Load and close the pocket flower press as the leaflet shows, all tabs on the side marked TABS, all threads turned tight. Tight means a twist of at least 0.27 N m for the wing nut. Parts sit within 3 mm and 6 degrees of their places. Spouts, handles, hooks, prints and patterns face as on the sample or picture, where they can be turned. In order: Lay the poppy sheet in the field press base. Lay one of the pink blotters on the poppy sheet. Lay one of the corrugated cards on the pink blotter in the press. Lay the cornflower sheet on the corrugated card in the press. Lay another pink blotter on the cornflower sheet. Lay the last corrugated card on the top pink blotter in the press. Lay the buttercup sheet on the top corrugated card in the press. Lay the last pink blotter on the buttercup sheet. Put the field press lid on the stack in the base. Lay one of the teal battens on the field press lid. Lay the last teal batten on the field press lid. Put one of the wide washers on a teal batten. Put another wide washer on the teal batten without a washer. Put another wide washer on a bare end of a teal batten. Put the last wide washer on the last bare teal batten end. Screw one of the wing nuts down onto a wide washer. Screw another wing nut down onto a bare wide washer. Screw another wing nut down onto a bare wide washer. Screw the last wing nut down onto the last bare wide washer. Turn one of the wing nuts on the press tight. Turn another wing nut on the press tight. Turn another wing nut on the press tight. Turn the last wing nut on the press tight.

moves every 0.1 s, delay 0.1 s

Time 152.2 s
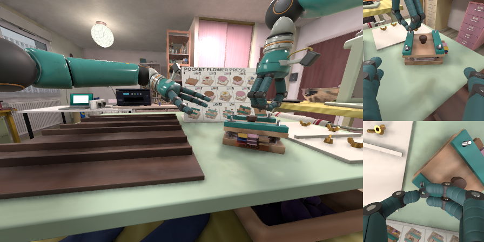C513 R560511330500600501407500463009t500486629i512512631m488512631e610451275 L513508339582542461453508412126t500579643i512423644m488423644e417487304

R503503497
R502504497
R501504498
R501504499
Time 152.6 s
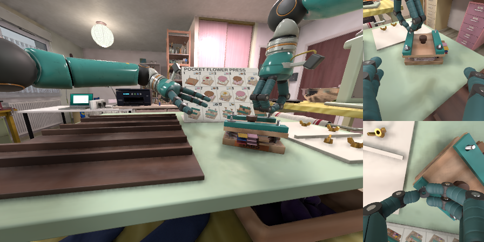C513 R561513329500600501407500463009t500486629i512512631m488512631e612451274 L513508339582542461453508412126t500579643i512423644m488423644e417487304

R500505500
R500505500
R500505500
R500505500
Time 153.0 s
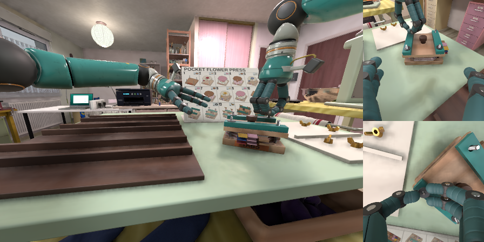C513 R562515329500600501407500463009t500486629i512512631m488512631e612452274 L513508339582542461453508412126t500579643i512423644m488423644e417487304

R500504500
hold
hold
hold
Rt500501500i500499499m500498499
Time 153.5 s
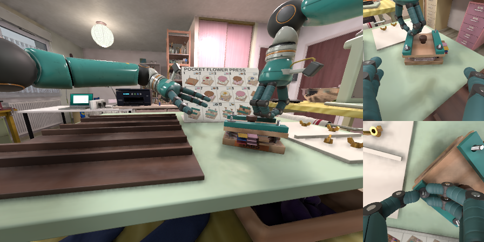C513 R562516329500600500407500463009t500486629i512512631m488512631e612453274 L513508339582542461453508412126t500579643i512423644m488423644e417487304

Rt500499500i500499500m500499500
Rt500498500i500502500m500502500
Rt500497500i500503500m500504500
Rt500497500i500505500m500505500
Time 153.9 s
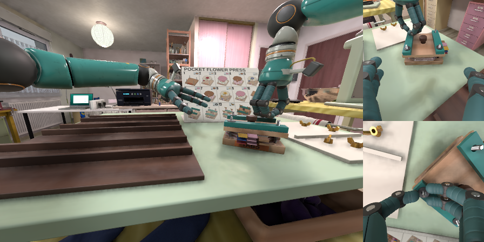C513 R562516329500600500407500463011t500485629i512512631m488512631e612453274 L513508339582542461453508412126t500579643i512423644m488423644e417487304

Rm500504500
hold
hold
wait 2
R500487500
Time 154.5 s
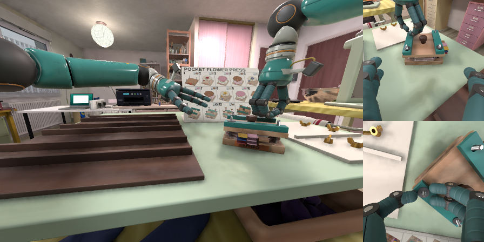C513 R562516329500600501407500463017t500482629i512517631m488517631e612453274 L513508339582542461453508412126t500579643i512423644m488423644e417487304

R503474499
R519474493500501500500
R537483487499502500500e520490475
R546491484499503500500e524493469
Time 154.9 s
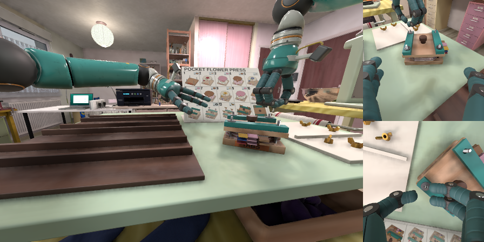C513 R565508328500600501407500464017t500482629i512517631m488517631e614450271 L513508339582542461453508412126t500579643i512423644m488423644e417487304

R549497483500503500500e525499466
R550500483500502500500e523498464
R551501482499502500500
R550499483500503500500
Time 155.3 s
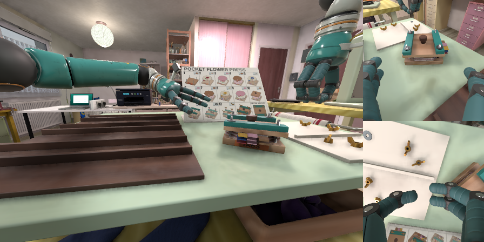C513 R586505320500600500405500468017t500482629i512517631m488517631e625448256 L513508339582542461453508412126t500579643i512423644m488423644e417487304

R550500483500503499500
R550501483499502499500
R548504483499502500500
R539517486500502500500
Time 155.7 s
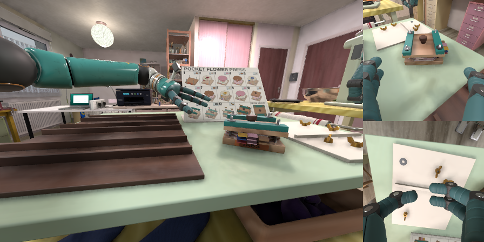C513 R611505319500600500405500469017t500482629i512517631m488517631e635448249 L515508344582542462455508411126t500579643i512423644m488423644e419487308

R527530491
R514532495500501499500
R504527498
R499515500500500500500
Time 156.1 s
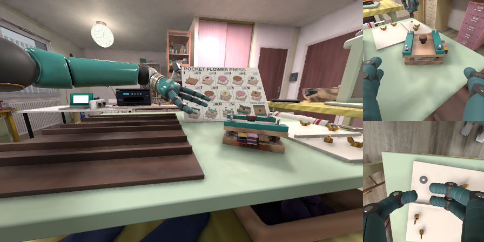C513 R623516315500600500404500472017t500482629i512517631m488517631e637450243 L515508344582542462455508411126t500579643i512423644m488423644e419487308

hold
R500500500
hold
R500501500
R500508500
R500516500
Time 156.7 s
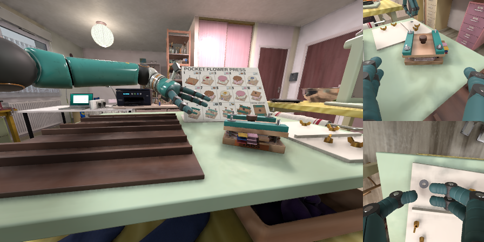C513 R623520315500600500404500472017t500482629i512517631m488517631e637451243 L515508344582542462455508411126t500579643i512423644m488423644e419487308

R500518500
R500515500
R500511500501500500500
R500508500
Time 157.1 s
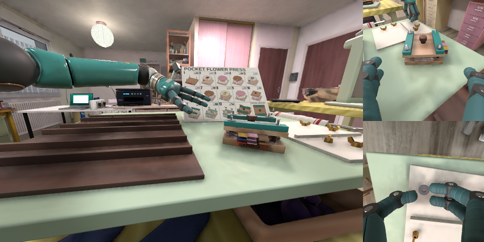C513 R623527315500600499404500472017t500482629i512517631m488517631e637452244 L515508344582542462455508411126t500579643i512423644m488423644e419487308

hold
R500502500
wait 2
R500501500t500506500i500495500m500495500
hold
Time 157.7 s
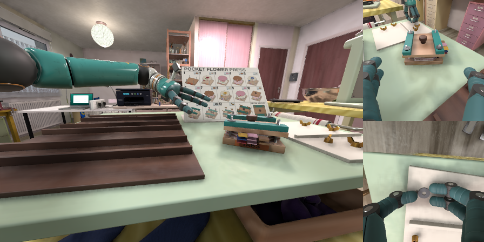C513 R623529315500600500404500472017t500482629i512516630m488517630e637452244 L515508344582542462455508411126t500579643i512423644m488423644e419487308

Rm500495500
Rt500503500i500495500m500495500
Rt500500499i500499499m500499499
R500501500t500502498i500498498m500498498
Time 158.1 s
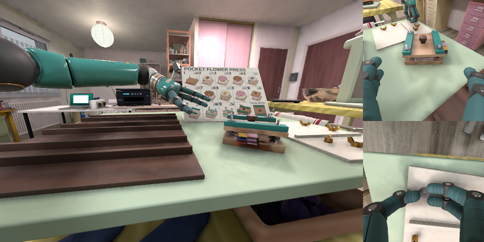C513 R623529315500600500404500472009t500487630i512513631m488512631e637452244 L515508344582542462455508411126t500579643i512423644m488423644e419487308

hold
Rt500503498i500497499m500497499
R500500500t500503499
hold
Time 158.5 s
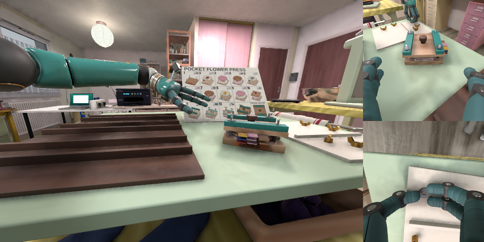C513 R623529315500600500404500472009t500486629i512513630m488513630e637452244 L515508344582542462455508411126t500579643i512423644m488423644e419487308

hold
R501496500
R501491500
R500482501
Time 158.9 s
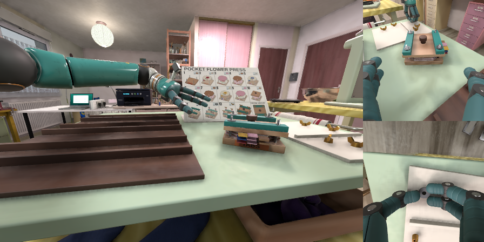C513 R623527315500600500404500472009t500486630i512512630m488512631e637452244 L515508344582542462455508411126t500579643i512423644m488423644e419487308

R500472500
R499460500
R494455501
R478468501
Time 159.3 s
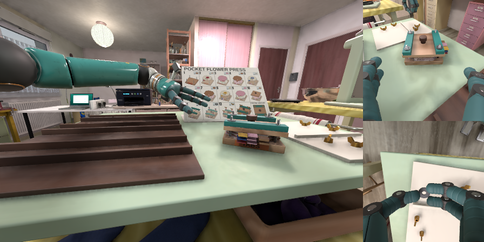C513 R623513315500600501404500472009t500486630i512512630m488512631e637450242 L515508344582542462455508411126t500579643i512423644m488423644e419487308

R460484502
R450494502
R449498502e493498521 L500500500
R449500502
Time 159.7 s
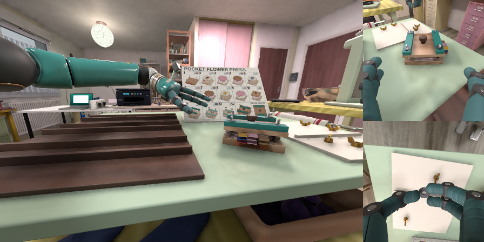C513 R605506316500600501404500472009t500486630i512512630m488512631e636449246 L515509344582542462455508411126t500579643i512423644m488423644e419487308

R448500501
R448501501
R448500502
R449500502
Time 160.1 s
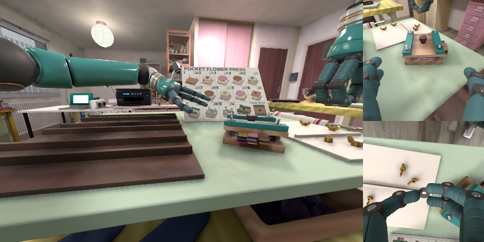C513 R582506316500600500404500472009t500486630i512512630m488512631e631449258 L515508344582542462455508411126t500579643i512423644m488423644e419487308

R449500502e479497533
R449501501
R452502501
R465507501
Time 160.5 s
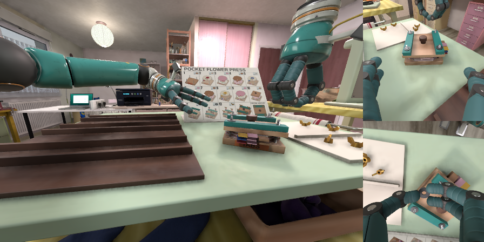C513 R557507310500600500404500473009t500486630i512512630m488512631e619448265 L513508339582542461453508412126t500579643i512423644m488423644e417487304

R479510501
R491508500
R498503500
hold
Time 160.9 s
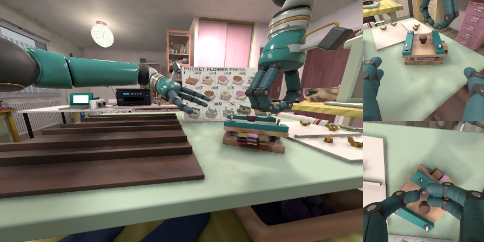C513 R551510317500600500404500472009t500486630i512512630m488512631e616450280 L515508344582542462455508411126t500579643i512423644m488423644e419487308

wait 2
R502502498
R503503497
R503503497
R503503497
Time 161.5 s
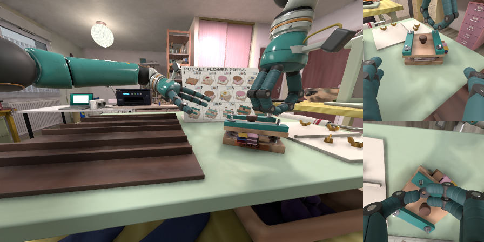C513 R552511316500600500404500472009t500486630i512512630m488512631e617451279 L515508344582542462455508411126t500579643i512423644m488423644e419487308

R503503497
R502504497
R502504497
R502504498
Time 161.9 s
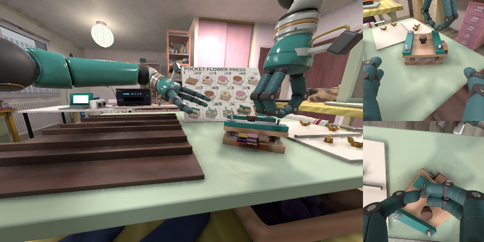C513 R553512315500600501404500472009t500486630i512512630m488512631e618451278 L515508344582542462455508411126t500579643i512423644m488423644e419487308

R501504499
R500505500
R500505500
R500505500
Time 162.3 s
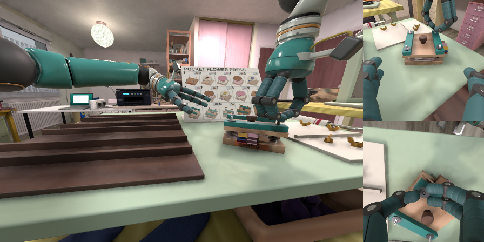C513 R554514315500600500404500472009t500486630i512512630m488512631e618452278 L515508344582542462455508411126t500579643i512423644m488423644e419487308

R500505500
R500504500
hold
hold
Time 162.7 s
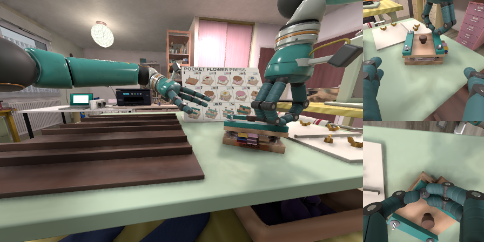C513 R554516315500600500404500472009t500486630i512512630m488512631e619453278 L515508344582542462455508411126t500579643i512423644m488423644e419487308

hold
Rt500502499i500499500m500499500
Rt500499500i500499500m500499500
Rt500498500i500502500m500502500
Rt500497500i500503500m500503500
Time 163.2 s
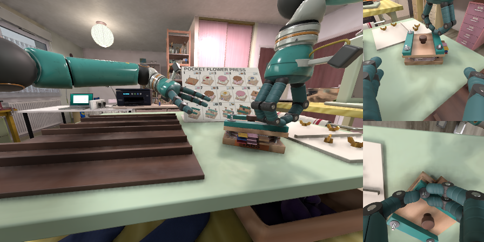C513 R554516314500600500404500472009t500486630i512512631m488512631e619453278 L515508344582542462455508411126t500579643i512423644m488423644e419487308

Rt500497500i500504500m500504500
Ri500503500m500503500
Rm500502500
hold
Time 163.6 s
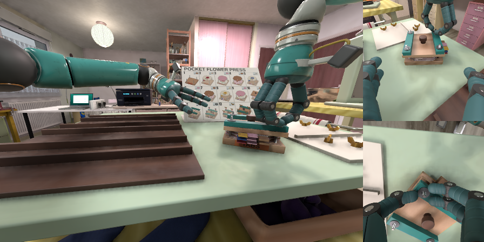C513 R554516314500600500404500472015t500483630i512515631m488515631e619453278 L515508344582542462455508411126t500579643i512423644m488423644e419487308

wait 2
R500495500
R500486500
R500481500
R500481500
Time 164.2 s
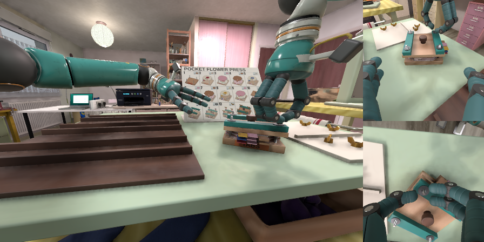C513 R554513315500600501404500472017t500483630i512516631m488516631e619452278 L515508344582542462455508411126t500579643i512423644m488423644e419487308

R500487500e498491499
R500494500
hold
hold
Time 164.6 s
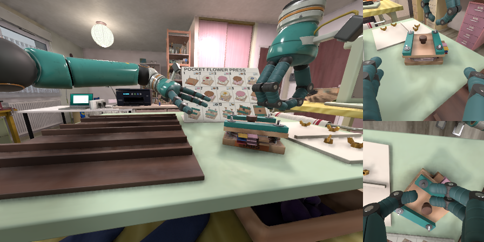C513 R551507308500600501404500473017t500483630i512516631m488516631e615449269 L513508338582542461453508412126t500579643i512423644m488423644e417487304

hold
Rt500498502i500503502m500502502
Rt500486512i500514511m500514511
Rt500465518i500535517m500535517
Rt500454514i500545514m500545514
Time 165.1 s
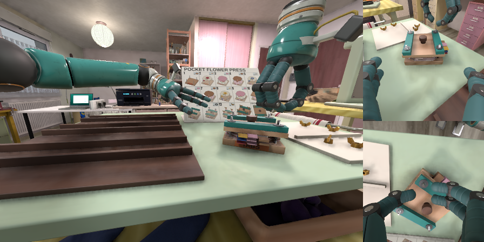C513 R551508308500600500404500473031t500475637i512524638m488524638e615449269 L513509338582542461453508412126t500579643i512423644m488423644e417487304

Rt500459505i500540506m500540506
Rt500475499
Rt500486498i500514498m500514498
Rt500494498
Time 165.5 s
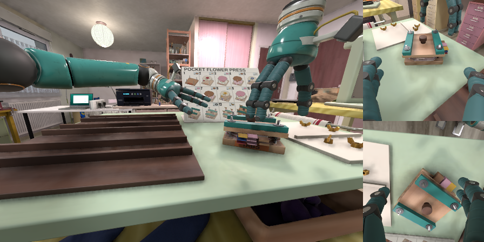C513 R551508308500600500404500473122t500429647i512568648m488568648e615449269 L513508338582542461453508412126t500579643i512423644m488423644e417487304

hold
R507500500500502500500t500508499i500492499m500492499 L505505498
R519499500500505500500t500512500i500489500m500489500 L514513493
R532497500500507500500t500512500i500489500m500490500 L524522488
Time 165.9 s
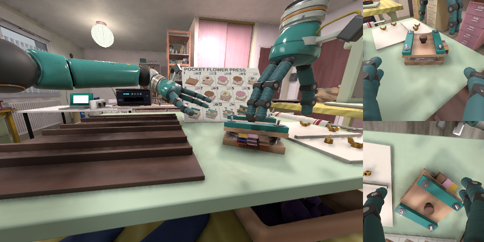C513 R554508308500600500403500476121t500430646i512568647m488568647e616449269 L515510338582542461453508412126t500579643i512423644m488423644e417488304

R542496501500510500500t500509499i500489499m500490499 L531527486
R548497501499512500500t500507500i500489500m500490500 L530526486
R550498501499512500500t500506500i500489500m500490500 L524518489
R550498501500512500500t500506500i500488500m500489500 L518512492
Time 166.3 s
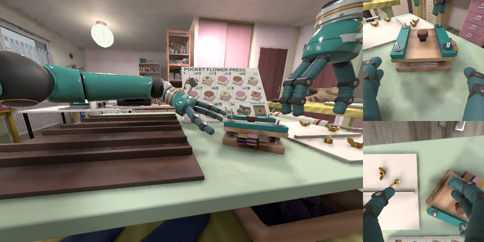C513 R573506308500600500400500491096t500442646i512555647m488555647e624449257 L527521332581542460453508412126t500579643i512423644m488423644e423494304

R550499500500512499500t500506500i500489500m500489500 L515508493
R545507500500511499500t500507500i500489500m500489500 L514506493e506501501
R536520500500509500500t500508500i500488500m500489500 L514505493
R523527500500505500500t500509500i500488500m500489500 L511504496
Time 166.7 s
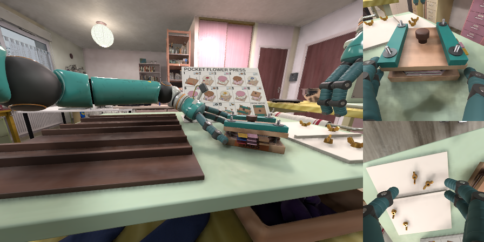C513 R593508308500600500400500508076t500449646i512542647m488543647e630449245 L534524329582542461453508412126t500579643i512423644m488423644e427496304

R510526501t500509500i500488500m500488500e501502498
R502519500t500509500i500488500m500488500
Rt500510500i500488500m500487500 L499500500
Rt500512500i500487500m500487500
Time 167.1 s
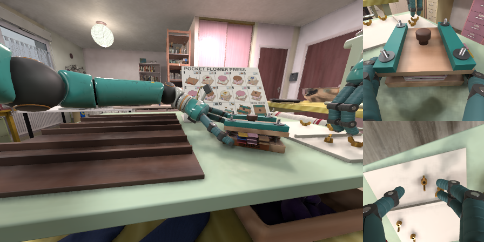C513 R600518315500600500400500509052t500460646i512528647m488529647e635451250 L538525334582542462455508411126t500579643i512422644m488423644e431497308

R500500500500501500500t500512500i500494500m500488500
Rt500512500i500494500m500494500 Lt500490502i500507502m500507502
Rt500513500i500496500m500496500 Lt500487502i500510502m500511502
Rt500504499i500498499m500497499 Lt500490502i500501500
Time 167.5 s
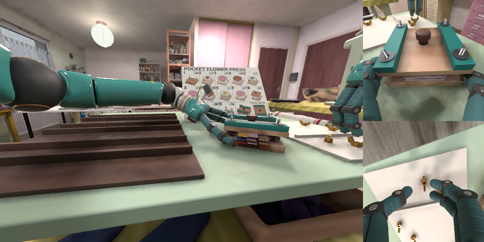C513 R600518315500600500401500510027t500474646i512518647m488518647e635451250 L538525334582542462455508411126t500574644i512425645m488426645e431497308

Rt500508497i500491497m500491497 Lt500498501i500494498m500507501
Rt500504500i500499500m500499500 Lt500500501i500503501m500501500
Rt500506499i500496499m500496499 L500500500t500486504i500520505m500510503
Rt500514495i500490496m500491496 Lt500469505i500530506m500523504
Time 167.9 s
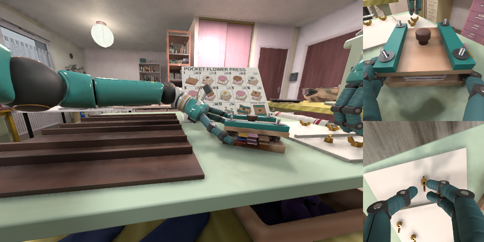C513 R600518315500600500401500510014t500482644i512513646m488513646e635451250 L538525334582542462455508411125t500571645i512426645m488432646e431497308

Rt500501501i500502501m500503501 Lt500457503i500533505m500533504
Lt500457503i500528504
Lt500456501m500532502
Rm500503501 Lm500532502
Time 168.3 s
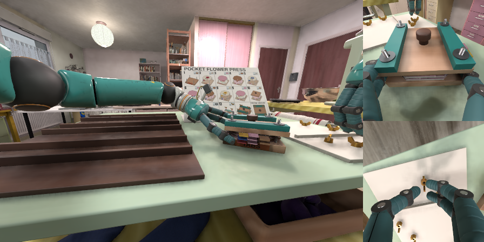C513 R600518315500600500400500510011t500485645i512513646m488514646e635451250 L538525334582542462455507411117t500569646i512434647m488435647e431497308

Lt500458501
Ri500501500 Lt500460502i500526504
L501503500t500463502i500524503m500530502
Lt500465503i500522504m500528503
L500503500t500467503i500520504m500527503
Lt500469503i500518503m500525503
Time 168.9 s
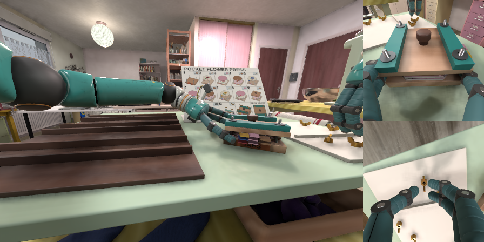C513 R600518315500600500400500510015t500484646i512515647m488515647e635451250 L538524334582542461455506411117t500568646i512434647m488435647e432496308

Lt500470503i500517503m500524503
Lt500471503
hold
Lt500472503i500516503m500523503
Lt500473503i500515503
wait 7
Lt500471504
hold
hold
hold
Lt500469503i500516503m500525503
Lt500468503i500517503m500526503
hold
hold
R500506500
